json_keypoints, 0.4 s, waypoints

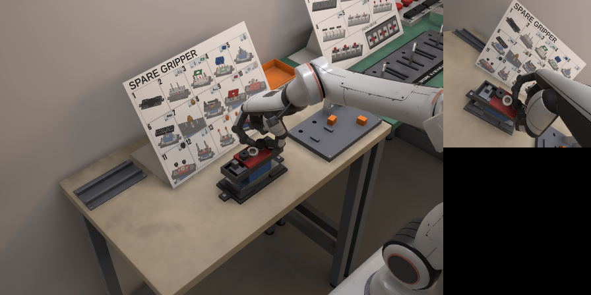R 507 29 93, 1 0 -100, 100 2 1, 1, tips 9 50 155, 40 80 156, 9 64 98, -14 60 88, -31 58 79. Base. Camera -169 690 942, 58 -46 -67, -65 -76 -4
{"arm": {"points": [505.9, 28.7, 212.6, 496.3, 28.9, 92.5, 517.2, 29.3, 92.7], "thumb": [9.2, 49.9, 154.8], "index": [39.6, 80.2, 156.0], "middle": [8.9, 63.8, 97.9], "ring": [-13.8, 59.6, 88.4], "little": [-30.8, 58.4, 79.3]}, "base": [0.0, 0.0, 0.000]}

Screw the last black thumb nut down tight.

{"arm": {"points": [506.7, 30.6, 213.0, 496.8, 29.4, 93.0, 516.8, 29.7, 93.1], "thumb": [18.3, 54.6, 153.2], "index": [33.6, 75.3, 153.4], "middle": [8.9, 63.9, 97.4], "ring": [-13.9, 59.6, 88.6], "little": [-30.0, 58.5, 78.4]}, "base": [0.2, -0.1, 0.000]}
